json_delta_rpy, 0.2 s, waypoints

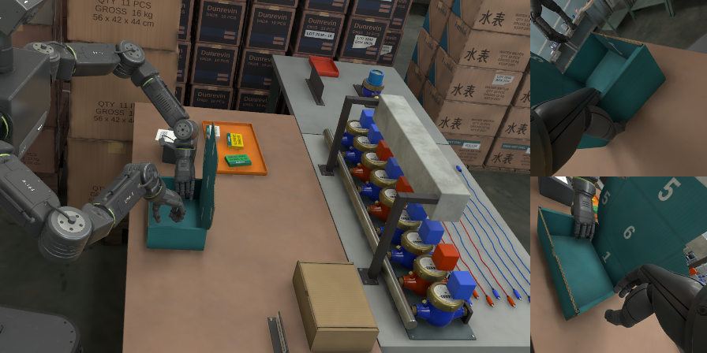R 492 -9 967, 0 0 -100, 76 65 0, 30, tips 12 18 104, 17 60 105, 4 61 105, -10 61 103, -24 63 92. L 498 266 861, 9 12 -99, -10 99 11, 6, tips 13 -40 101, 17 -58 105, 4 -58 104, -10 -57 102, -24 -90 84. Base. Camera 652 -1356 2053, 5 83 -55, 98 5 18

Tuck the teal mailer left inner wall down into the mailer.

{"right": {"position": {"x": 0.0, "y": -0.3, "z": -0.1}, "rotation": {"roll": 0.3, "pitch": -0.3, "yaw": -0.3}, "grip": 0.38, "thumb": {"thumb_x": 0.1, "thumb_y": -0.6, "thumb_z": 0.1}, "index": {"index_x": -0.1, "index_y": 0.6, "index_z": 0.7}, "middle": {"middle_x": -1.0, "middle_y": 0.3, "middle_z": 0.2}, "ring": {"ring_x": 0.0, "ring_y": 0.1, "ring_z": 0.0}, "little": {"little_x": 0.1, "little_y": 0.2, "little_z": 0.0}}, "left": {"position": {"x": -15.3, "y": 50.7, "z": 0.1}, "rotation": {"roll": 0.4, "pitch": -0.2, "yaw": 1.0}, "grip": 0.00, "thumb": {"thumb_x": 1.0, "thumb_y": -7.9, "thumb_z": -3.1}, "index": {"index_x": 0.0, "index_y": 5.2, "index_z": -1.6}, "middle": {"middle_x": 0.0, "middle_y": 1.4, "middle_z": -1.3}, "ring": {"ring_x": -0.4, "ring_y": 1.2, "ring_z": -0.4}, "little": {"little_x": 0.0, "little_y": -0.1, "little_z": -0.1}}, "base": {"forward": 0.1, "left": 0.2, "turn_left": 0.0}}
